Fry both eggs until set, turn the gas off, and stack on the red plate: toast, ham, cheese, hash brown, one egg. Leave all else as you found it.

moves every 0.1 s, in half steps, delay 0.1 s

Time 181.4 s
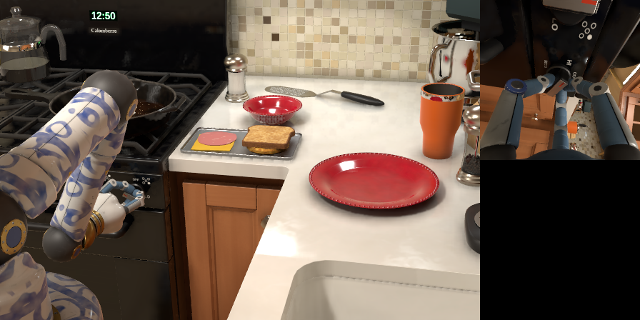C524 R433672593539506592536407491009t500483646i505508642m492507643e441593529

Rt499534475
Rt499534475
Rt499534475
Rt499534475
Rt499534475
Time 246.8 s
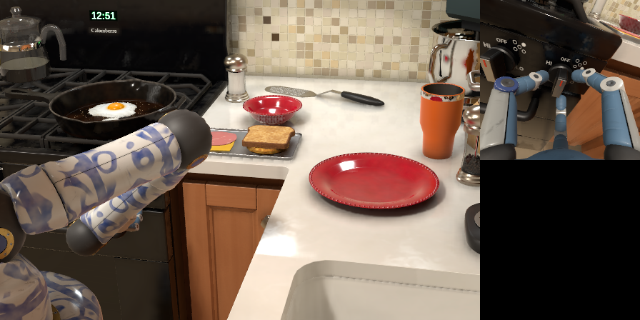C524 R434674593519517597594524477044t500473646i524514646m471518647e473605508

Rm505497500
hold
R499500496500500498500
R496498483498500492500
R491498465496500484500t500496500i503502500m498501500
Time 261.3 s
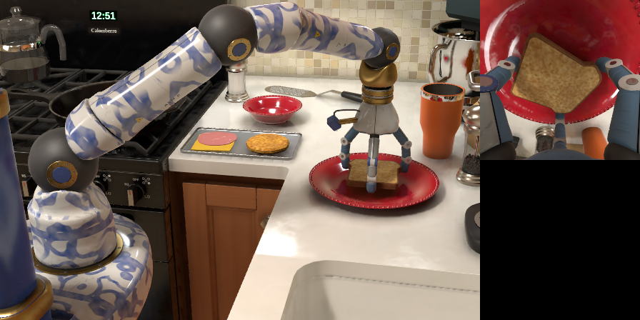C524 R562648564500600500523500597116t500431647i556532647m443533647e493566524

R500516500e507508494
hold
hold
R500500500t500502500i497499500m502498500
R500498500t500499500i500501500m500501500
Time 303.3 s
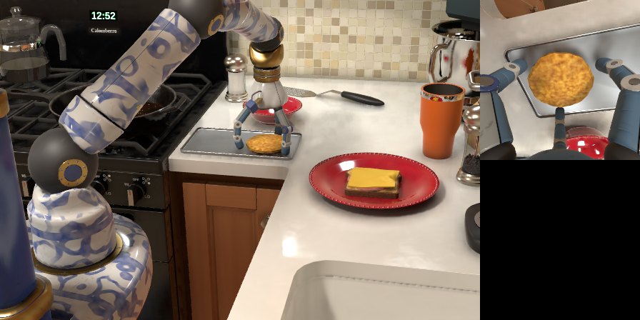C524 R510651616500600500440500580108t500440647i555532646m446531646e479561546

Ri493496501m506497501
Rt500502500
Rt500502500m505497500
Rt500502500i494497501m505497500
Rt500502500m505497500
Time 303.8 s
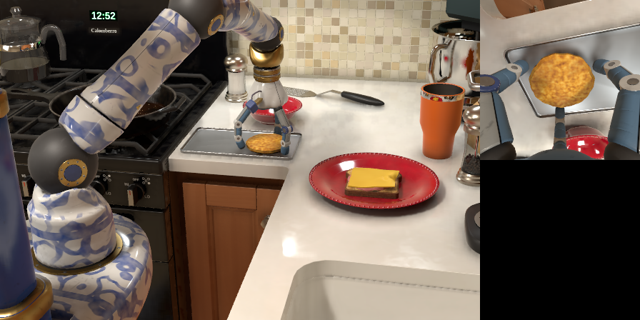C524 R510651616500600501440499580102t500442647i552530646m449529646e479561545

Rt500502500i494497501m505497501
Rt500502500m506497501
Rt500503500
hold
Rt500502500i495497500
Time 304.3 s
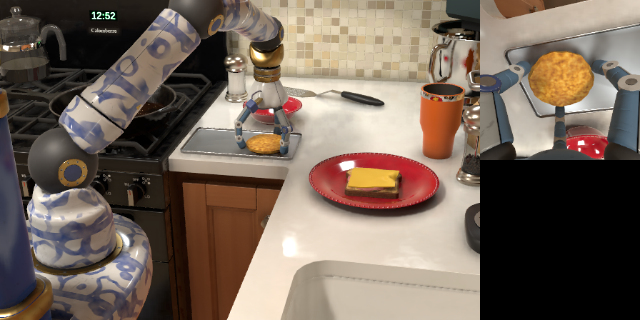C524 R510651616500600501440499580096t500445647i551529646m452528647e479561545

Rt500499500i498499500m502499500
Rt500502500i493496500m507496500
Rt500504500i492495501m508495500
Rt500505500i491495501m509495500
Rt500505500i490495501m509495500
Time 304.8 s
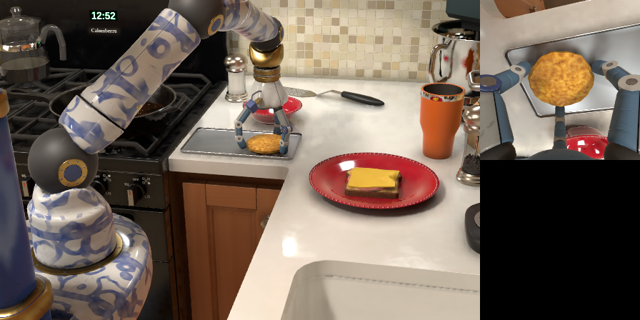C524 R510651616500600501440499580094t500446647i550529646m453527646e479561545

hold
hold
R501484498
R501460498
R503440497500502498500
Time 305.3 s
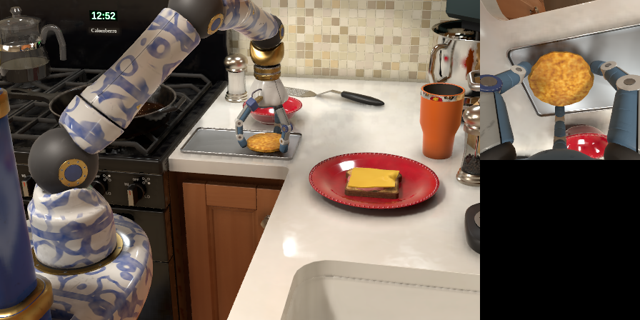C524 R511649616500600500440500580092t500446647i548528647m454526646e479561545

R510436489500506500500
R529450468500514500500
R550468446500524500500
R565480430500532500500
R571488422500536500500
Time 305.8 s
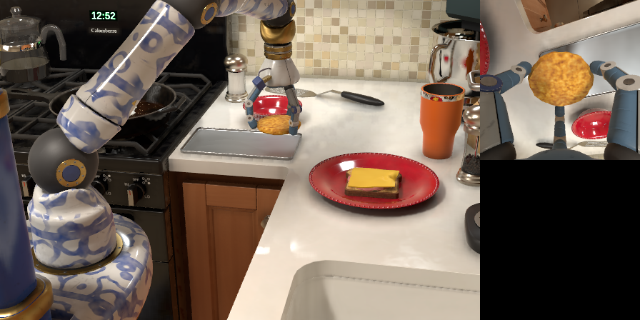C524 R518636607500600500452500588092t500446647i548528647m454526647e477555540

R574492419500538500500i493495500
R576494419498538500500
R574492419498536500500e522508465
R574492419500536500500
R574492419500538498500
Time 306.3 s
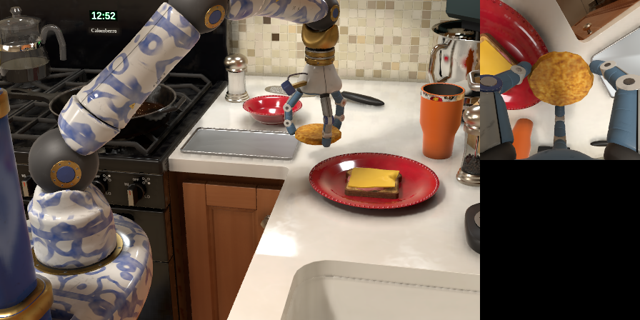C524 R538634585500600500484500599092t500446647i549527647m454526647e481555530

R573492422500538498500
R571494422500536500500
R568494425500534500500
R555494441498526499500
R537496460498520499500
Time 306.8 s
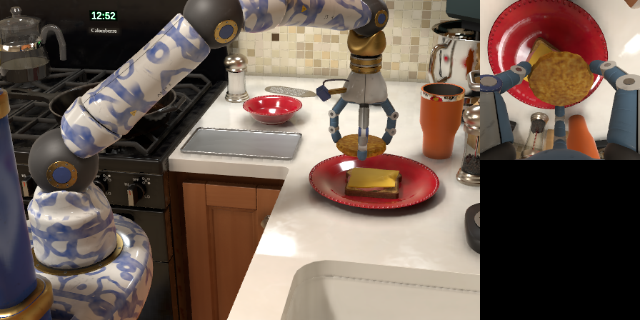C524 R557632564500600500518500598092t500446647i549527647m454526647e487559523

R520498481
hold
R500498500500500500500
hold
R498504500
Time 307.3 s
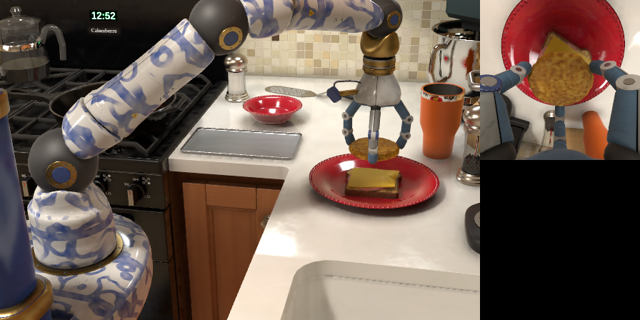C524 R561632560500600500524500597092t500446647i549527647m454526647e489562522

R500522500
R500540500
R502548501
R500546502
R500540500
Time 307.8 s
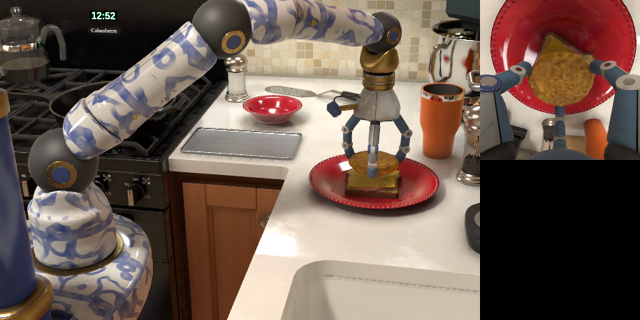C524 R561642561500600500524500597092t500446647i549527647m454526647e491564522

R500532500
R500518500
hold
hold
R500498500t500504500i494497500m505497500
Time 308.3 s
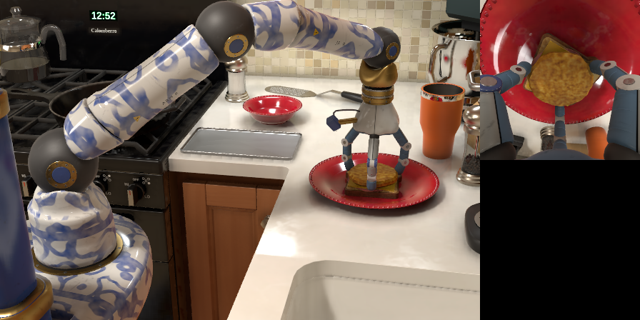C524 R561646561500600500524500597092t500446647i549527647m454526647e492565523

Rt500501500i498499500m502499500
R500496500t500499500i501500500m499500500
Rt500499500i501501500m499501500
R500496500t500498500i502501500m498501500
R500496500t500497500i502501500m498501500
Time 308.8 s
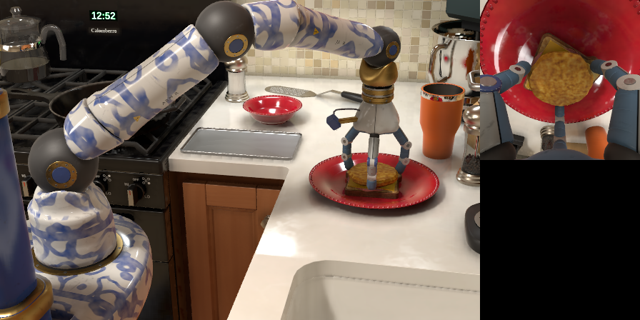C524 R561646561500600500524500597095t500444647i550528647m453527647e492565523

Rt500494500i505503500m494504500
Rt500490500i509506500m490506500
Ri507505500
Ri503503500
hold
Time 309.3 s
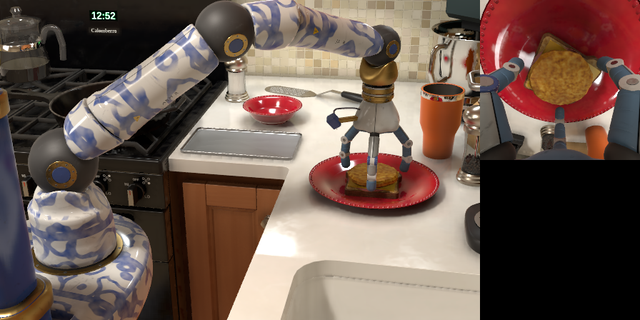C524 R561645561500600500524500597116t500434647i558533647m443532647e491565523

Rm499501500
R500496500
R500476500
R498454500
R492442502
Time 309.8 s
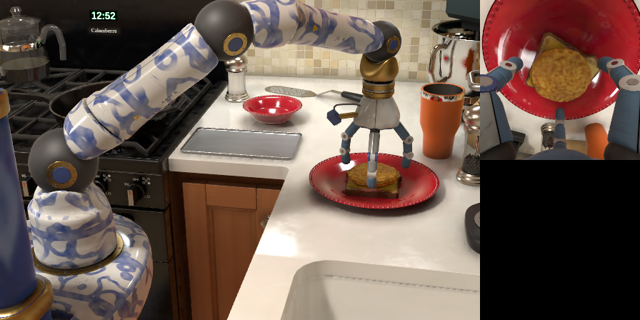C524 R561642561500600500524500597118t500434647i558534647m442533647e491564523

R482442509t500503500i499499500m502499500
R458454523t500508500i494496500m507496500
R433470536t500512500i491495500m510494500e460454496
R414480544i491495500m510494500
R405486547t500506500i491495500m510494500
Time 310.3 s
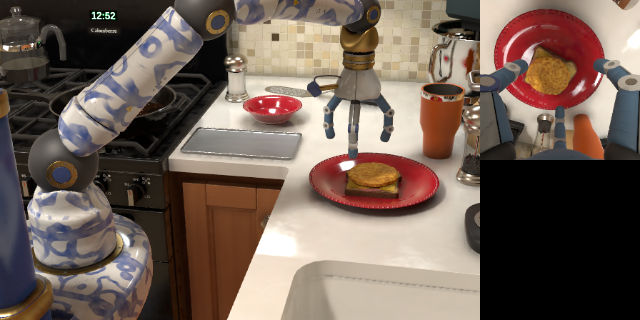C524 R550630566501600500524500597101t500443647i552530647m449529647e484556522

R401488550t500503500i491494500m510494500
R403488549t500504500i490494500m510494498
R404486551t500506500i490494496m510494494
R402486552t500507500i490494492m511494490
R403488549t500510497i490494488m511494488
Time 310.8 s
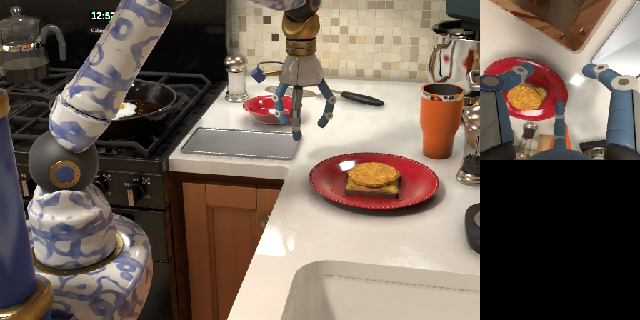C524 R524627580501600500524500597073t500450647i537521645m465520643e469544525

R403488549t500512492i490494489m510495491
R403488549t500512489i490495493m509495495
R404488551t500511489i492496497m502499499
R406488551t500509493i497499499m503498500e471490507
R405488549t500507497i497498500m502499500
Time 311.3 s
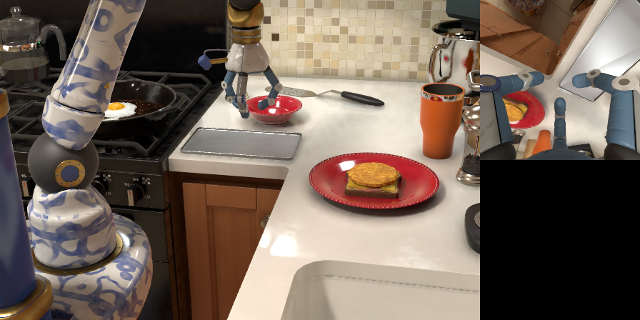C524 R497624594500600499524500597041t500468635i523513633m477514633e456538528

R403488549t500506499
R404488551t500497502i495497498m504498498
R404488551t500502500i499500500m501500500
R403490549502500501500t500502499
R403492547
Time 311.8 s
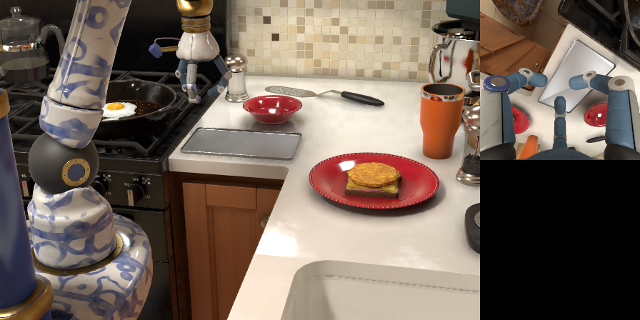C524 R471621608500600499524501597033t500473634i520512632m480512632e449536532

R402494545m499500500
R400498546i501500500
R400502544
R399506540e489512538
R399508540e489516540
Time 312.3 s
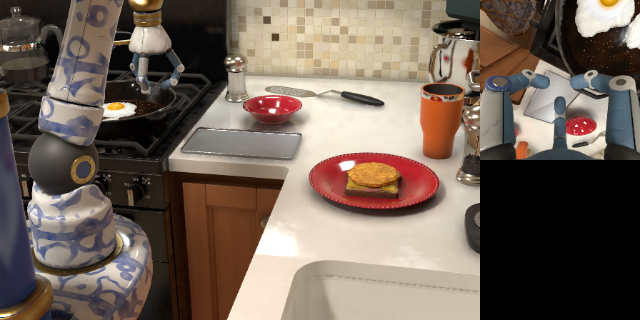C524 R444620620500600500524500597033t500475633i521512633m479512632e444538540

R401508540
R408508536
R426508527
R449506517
R473502509
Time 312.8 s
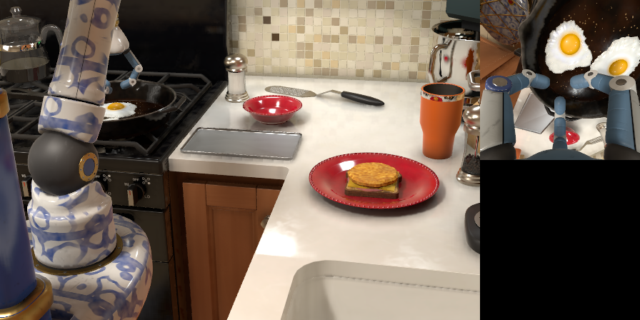C524 R421622629500600500524500597033t500475632i521512633m479512632e440542551

hold
hold
hold
hold
hold
